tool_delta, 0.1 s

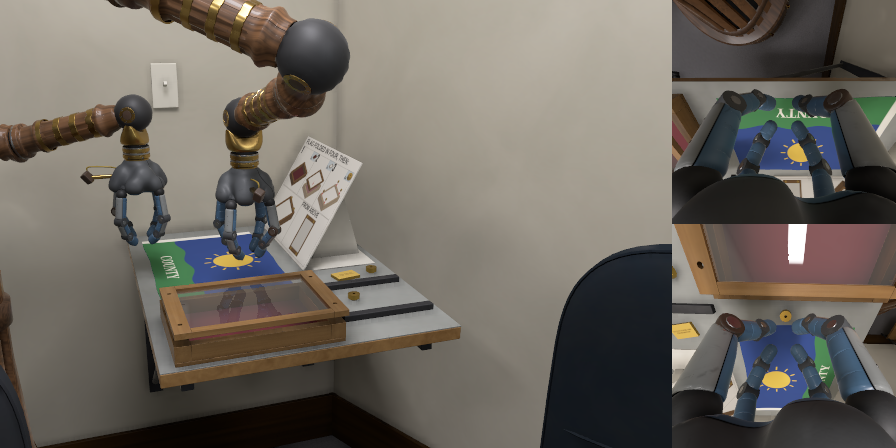R -188 467 1381, 0 100 0, -92 0 39, 38, tips 0 -29 179, 29 0 179, 0 29 179, -29 0 179. L -447 477 1496, 0 100 0, -91 0 42, 39, tips 0 30 179, 29 0 179, 0 -29 179, -30 0 179. Base. Camera 587, 0 29 96, 100 -1 0

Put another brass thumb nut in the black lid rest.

R500505510500500502501t500499501i501500500m500500500r500500500 L500500500500500500501i500500500m500500500r500500500 B500500500
